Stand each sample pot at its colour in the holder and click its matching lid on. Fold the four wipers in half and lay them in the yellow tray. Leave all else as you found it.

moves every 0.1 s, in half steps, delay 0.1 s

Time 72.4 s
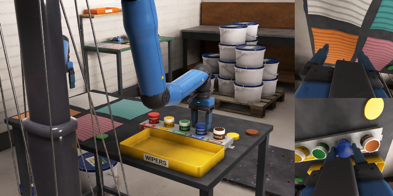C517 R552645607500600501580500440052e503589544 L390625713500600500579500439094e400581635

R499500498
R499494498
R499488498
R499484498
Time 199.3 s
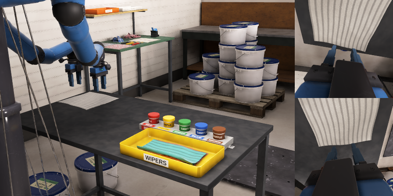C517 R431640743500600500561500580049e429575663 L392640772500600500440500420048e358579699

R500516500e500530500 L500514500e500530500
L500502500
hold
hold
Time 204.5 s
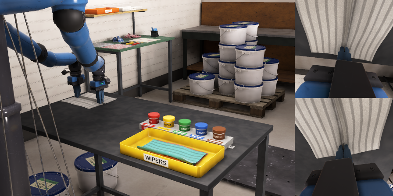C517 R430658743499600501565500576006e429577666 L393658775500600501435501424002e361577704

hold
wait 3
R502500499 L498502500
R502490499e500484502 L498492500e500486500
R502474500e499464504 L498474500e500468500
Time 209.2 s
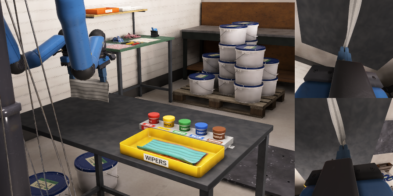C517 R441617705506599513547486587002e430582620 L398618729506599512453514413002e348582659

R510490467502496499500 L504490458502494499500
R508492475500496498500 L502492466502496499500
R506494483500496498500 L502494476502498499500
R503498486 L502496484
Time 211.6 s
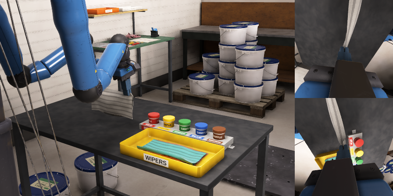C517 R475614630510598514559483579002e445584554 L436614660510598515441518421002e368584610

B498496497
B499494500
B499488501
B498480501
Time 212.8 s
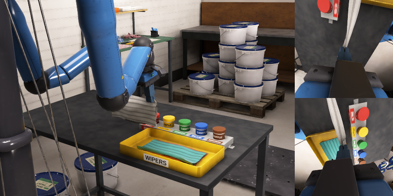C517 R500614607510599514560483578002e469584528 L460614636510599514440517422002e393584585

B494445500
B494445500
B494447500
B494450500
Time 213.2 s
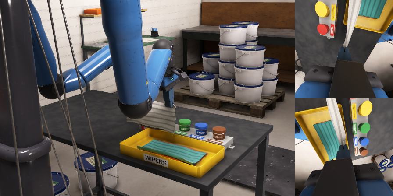C517 R520614587510599514560483578002e486584511 L481614617510598514440517422002e411584568

B494453500
B495456500
B496461500
B496466500
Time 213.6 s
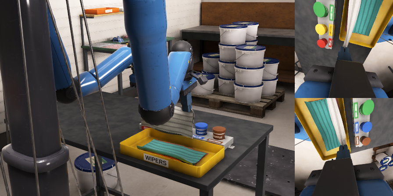C517 R535614573510599514560483578002e502584496 L495614603510598514440517422002e426584553

B497472500
B498478500
B498485500
B499493500
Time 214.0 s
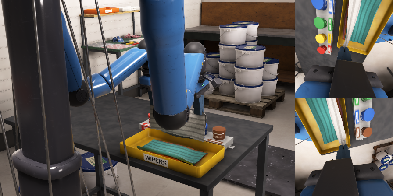C517 R543614565510599514560483578002e511584487 L504614594510598514440517422002e436584544

hold
hold
hold
hold
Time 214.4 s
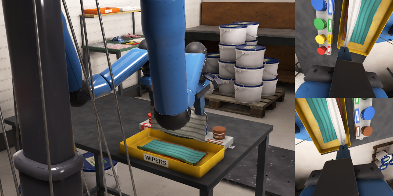C517 R543614565510599514560483578002e513584486 L504614594510598514440517422002e437584543

hold
hold
hold
hold
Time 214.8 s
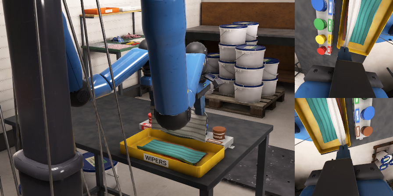C517 R544614564510599514560483578002e513584486 L504614594510598514440517422002e437584543

hold
R500502502 L500504502
R503508505 L503508505
R506514508502500499500 L506512508502500499500
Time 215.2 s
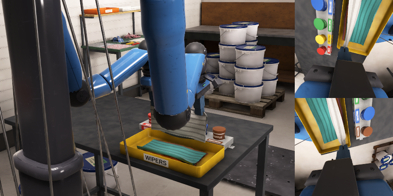C517 R544615565510599514560483578002e513584486 L504615594510599514440517422002e437584543

R510520509 L508518510
R509524513502500499500 L509524513502500499500
R511526515503500497500 L511526515502500499500
R511528515 L509528514503500497500
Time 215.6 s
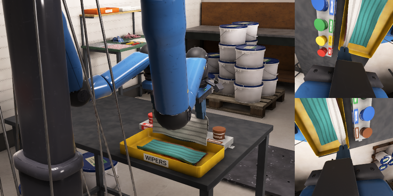C517 R546619567511598515560481578002e513584486 L506620597511598515441519422002e437584543

R509528513503500497500 L507528512503500497500
R505530505505500497500 L504530507505500497500
R500532500505500495500 L501532502505500495500
R496528493508500494500 L496528493508500494500
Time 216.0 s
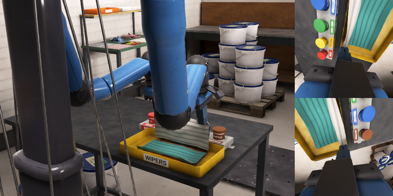C517 R547626570513598518559478578002e513584486 L508626599513598518441522422002e437584543

R491526487510500492500 L489524487510500492500
R488522483510500492500 L486520482512500493500
R484518480511500490500 L484520480512500493500
R484518480513500491500 L486518482513500491500
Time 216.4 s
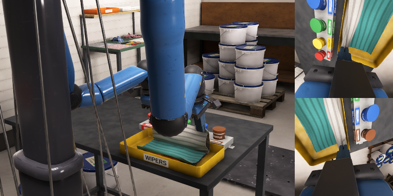C517 R545632567519595524558469576002e510586479 L506632596518595525443531424002e430586538

R486520480512500493500 L486518482511500490500
R486520482510500492500 L486520482510500492500
R486520482510500492500 L486522482510500492500
R486520480510500492500 L486520482510500492500
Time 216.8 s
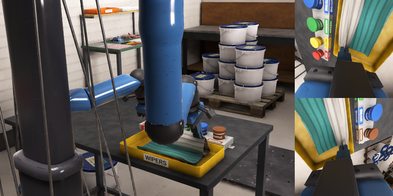C517 R542636563524592531556461573002e506587468 L503636593524592532445540427002e421587532

R486520480510500494500 L486520480510502494500
R486520482510500494500 L486520482510500494500
R486522482508500492500 L486520482510500492500
R486522480508500492500 L486520482510500492500
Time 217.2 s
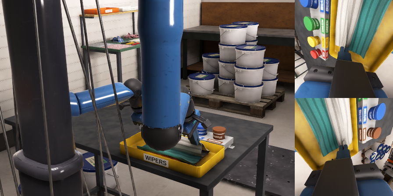C517 R539641558529587539553452570002e504586459 L500641588529587539447549431002e413586527

R486520480510500492500 L486520482510500492500
R488520483513500491500 L486520482511500490500
R488520483515500489500 L486520482513500489500
R486518482515500489500 L486520482515500489500
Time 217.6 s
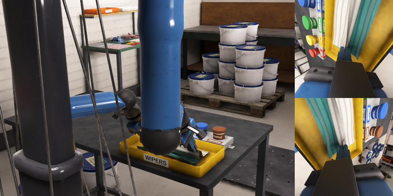C517 R536645555534583544550444566002e503585451 L497645585534583545450556434002e405585524

R486518482515500489500 L486520482515500489500
R490518483513500491500 L487516485513500491500
R491516486510500492500 L489514487510500492500
R492510490508500494500 L492510490508500494500
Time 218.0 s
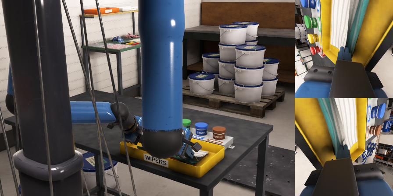C517 R533650551541574554545433559002e504584443 L494649581541574554455568441002e398584523

R495506495505500495500 L496508493505500495500
R497504497
L498500500
R500500498
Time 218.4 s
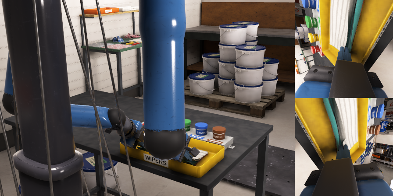C517 R532651550543571556543429556002e505583441 L493651579543571556457571444002e396583523

hold
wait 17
R500500500500500500514 L500500500500500500514
hold
hold
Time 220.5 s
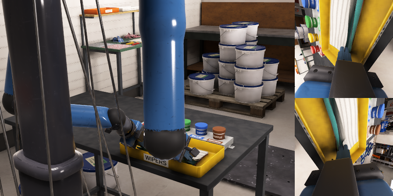C517 R532651549543571556543430557002e505583441 L493651579543571556457570443002e396583523

hold
hold
hold
hold
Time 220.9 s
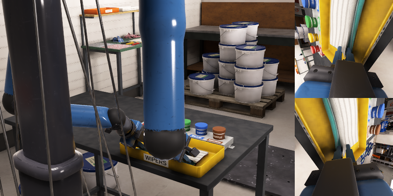C517 R532651549543571556543430557016e505583441 L493651579543571556457571444016e396583523

hold
R499496498 L499496498
R497492495 L495492495
R492486490 L492486490
R489482485 L489482485
R486476482 L486476482
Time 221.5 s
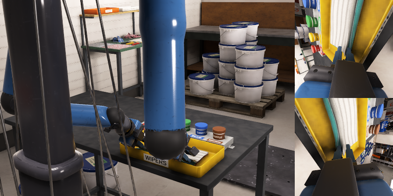C517 R531649548543571556543430557016e505583439 L492649578543571556457571443016e394583523

R484470480 L484472480500500502500
R489470485492500506500 L489470485492500506500
R494476490485500513500 L494474492485500513500
R499480498477500517500 L498480500479500518500
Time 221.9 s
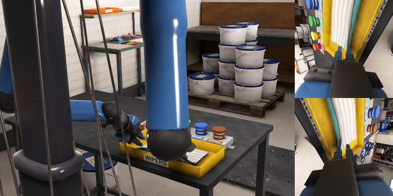C517 R528643544541573554544432558016e506581435 L489643574541573554456568442016e389581523

R501482502473500518500 L501484502475500519500
R504484507473500520500 L505484505473500520500
R506486508472500522500 L506484508472500522500
R506486510472500522500 L508486508472500522500
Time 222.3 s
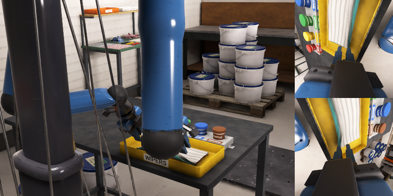C517 R528639544530587539552450569016e503583442 L489639574530587540447550431016e397583522

R507488512473500520500 L508488510472500522500
R509490513473502520500 L509490513473500520500
R511490513473502520500 L511490513475500519500
R509492513477500517500 L509492513477500519500
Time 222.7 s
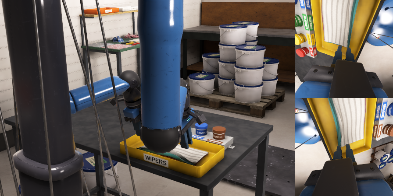C517 R530637547515597520559475577016e503586457 L491637576515597520441525423016e412586527

R508492510480500514500 L507494512480500516500
R506494508483500512500 L506494508485498513500
R504496507487500509500 L505494505487500509500
R503496505492500506500 L503496505492500506500
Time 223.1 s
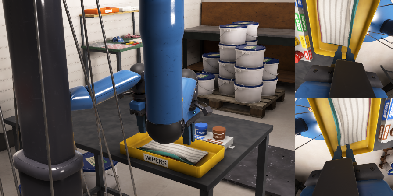C517 R532635549504600504560494579016e507586471 L492635579504600505440506421016e423587533

R502496500495500505500 L501498502495500505500
R502498500
R500500500 L500498500
hold
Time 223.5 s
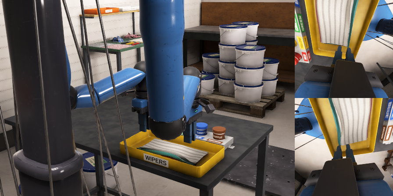C517 R533635550500600500561500580016e508586474 L493635580500600500439500421016e427586536

hold
R500504500 L500504500
R500508500 L500508500
R500514500 L500514500
R500518500 L500520500
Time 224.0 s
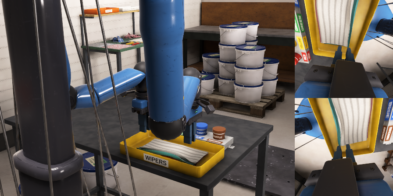C517 R532636550500600500561500580016e508586474 L493635580500600500439500421016e427586536

R500524500 L500524500
R500528500 L500528500
R500530500 L500530500
R500530500 L500530500
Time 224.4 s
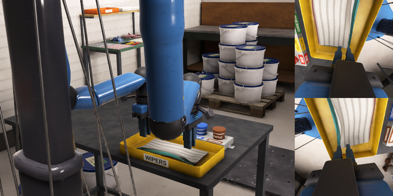C517 R533640550500600500561500580016e508586474 L493640580500600500439500421016e427586536

R500530500 L500528500
R500530500 L500528500
R500528500 L500530500
R499528498 L500528500
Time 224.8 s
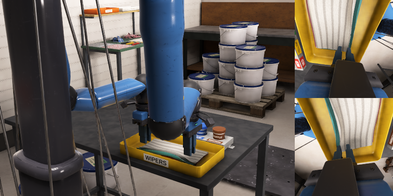C517 R533648550500600500561500580016e508586474 L493648580500600500439500421016e427586536

R499524498 L499524498
R499520498 L499520498
R500514500 L499514498
R500510500 L500508500
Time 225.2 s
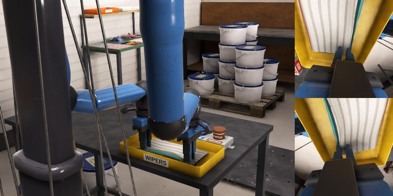C517 R532653550500600500561500580017e508586474 L493653580500600500439500421016e427586536

R500504500500500500497 L500504500
R500502500500500500509
hold
hold
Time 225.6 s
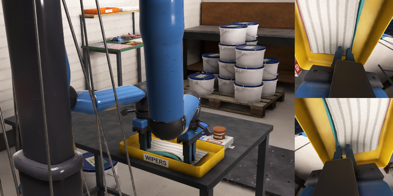C517 R532655550500600500561500580017e508586474 L493655579500600500439500421016e427586536

hold
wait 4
L502502500
hold
hold
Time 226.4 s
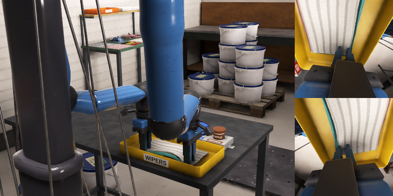C517 R532655550500600500561500580016e508586474 L493655579500600500439500421016e427586536

hold
R500494500 L500496498
R500488500 L500488498
R500478500 L500478500
R500468500 L500468500
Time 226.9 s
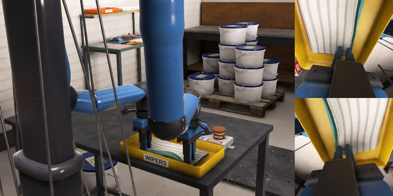C517 R532653550500600500561500580016e508586474 L493654579500600500439500421016e427586536

R500458500 L500456500
R500450500500500500521 L501448502500500500520
R503444505 L503446505
R506444508498500500540 L504446507500500500540
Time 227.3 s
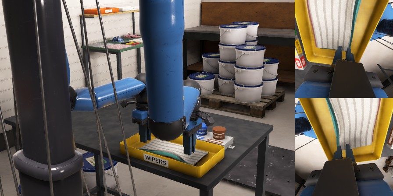C517 R532644550500600500561500580016e508586473 L493644580500600500439500421016e426586535

R508444510498500500540 L508444510
R508446510500500500540 L508444510500500502540
R508446510500500500540 L506446510500500502534
R506448508500500500540 L506448508500500500533
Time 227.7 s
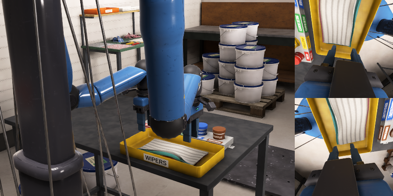C517 R534632552500600500561500580047e509586477 L495632581500600500439500421056e429586537

R504454507500500500533 L506456508
R504464507500500500530 L505464505500500500509
R503474505 L503474505
R501484502 L501484502
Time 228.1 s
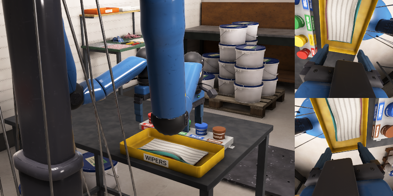C517 R535622554500600500561499580093e510585481 L496622583500600500439501421094e432585540

R502492500 L501492502
hold
hold
hold
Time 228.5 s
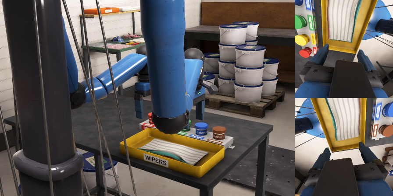C517 R536620554500600500561500580094e511585482 L496620584500600500439500421094e433585540

hold
hold
hold
hold
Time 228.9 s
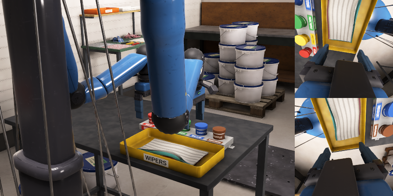C517 R536620554500600500561500580094e511585482 L496620584500600500439500421094e433585540

hold
hold
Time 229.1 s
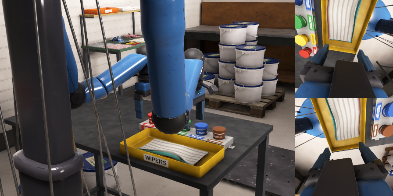C517 R536620554500600500561500580094e511585482 L496620584500600500439500421094e433585540

hold
hold
hold
hold
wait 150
done
